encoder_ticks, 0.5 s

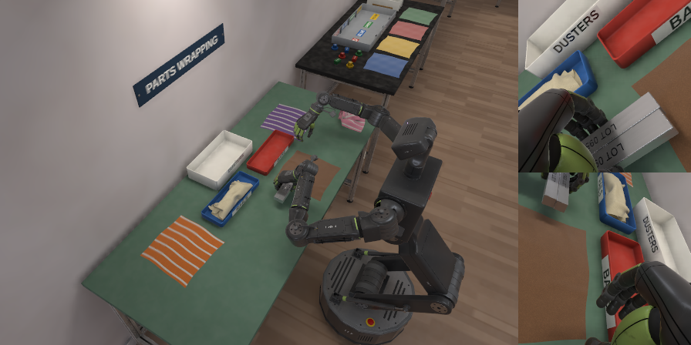R joints 78 45 -62 72 100 -77 -41, 576 -232 118, 0 1 -100, 42 91 1, 34, tips 15 22 124, 21 72 125, 4 71 125, -13 72 122, -28 74 110. L joints 70 30 -69 109 41 -93 68, 512 79 63, 0 1 -100, -100 0 0, 42, tips 15 -22 124, 21 -78 125, 4 -78 125, -12 -78 121, -28 -75 109. Torso joints 342. Base. Camera 2 1132 1407, 37 -58 -73, -85 -52 -1
2934,2556,1345,2872,3182,1172,1583,34,15,22,124,21,72,125,4,71,125,-13,72,122,-28,74,110,2844,2388,1258,3289,2514,990,2826,42,15,-22,124,21,-78,125,4,-78,125,-12,-78,121,-28,-75,109,342,0,0,2048

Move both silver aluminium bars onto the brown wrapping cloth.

2934,2556,1345,2873,3182,1172,1584,34,15,23,124,21,72,125,4,72,125,-13,72,122,-28,74,110,2845,2388,1259,3289,2516,988,2826,27,17,-60,110,20,-52,118,5,-67,122,-13,-74,121,-27,-74,109,342,-7,-21,2048
